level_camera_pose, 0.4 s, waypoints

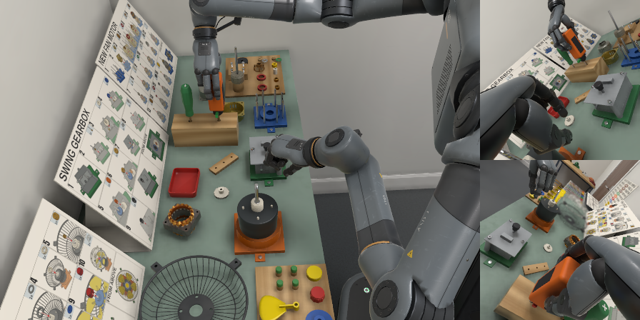R -114 751 1050, 2 100 -2, -6 -2 -100, 39, tips 17 17 124, 26 73 125, 6 73 125, -13 42 57. L 50 787 775, -25 95 18, 77 31 -56, 9, tips 17 -29 124, 25 -64 125, 6 -44 75, -13 -41 67. Base. Camera 933, -4 70 71, 100 6 0
R472688512502600498494498400039t500500500i500500500m500500500r500500500 L513697444475595518577531444009t500500500i500500500m500500500r500500500 B500500500

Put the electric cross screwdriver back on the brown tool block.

R472688513503600498493498400052t500493500i501509500m500510500r500499504 L512697444475595518577531444009
